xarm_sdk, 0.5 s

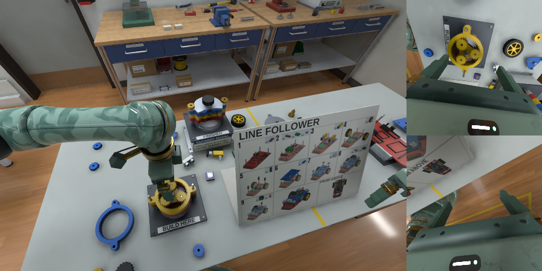R 298 -496 115, -11 0 -99, 1 -100 0, 110. L 360 95 140, 1 0 -100, 99 17 1, 110. Base. Head 0 50. Camera 143 0 569, 64 0 -77, 0 -100 0
right.set_servo_cartesian([297.7, -496.2, 115.3, 179.9, 6.3, 0.4])
right.set_gripper_position(850)
left.set_servo_cartesian([359.6, 95.4, 139.6, 179.4, 0.1, 99.6])
left.set_gripper_position(850)
base.move(0.0, 0.0, 0.0)
head.move(0.1, 50.0)

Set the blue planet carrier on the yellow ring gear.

right.set_servo_cartesian([298.4, -495.9, 115.1, 179.9, 6.4, 0.4])
left.set_servo_cartesian([507.3, 119.9, 113.1, 179.5, 0.0, 86.5])
left.set_gripper_position(427)
base.move(0.0, 0.1, 0.0)
head.move(-0.1, 50.1)
